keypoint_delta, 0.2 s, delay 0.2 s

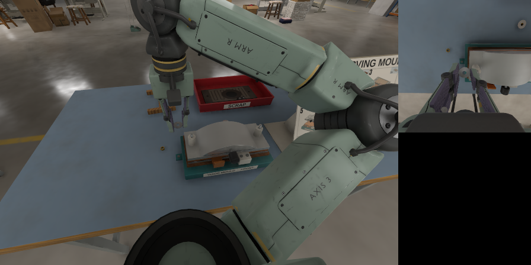R -58 284 297, -1 100 1, 99 1 17, 24. Base. Head -10 48. Camera 1285, 0 74 67, 100 0 0

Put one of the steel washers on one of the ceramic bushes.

R536518491512501501493501498 B500500500
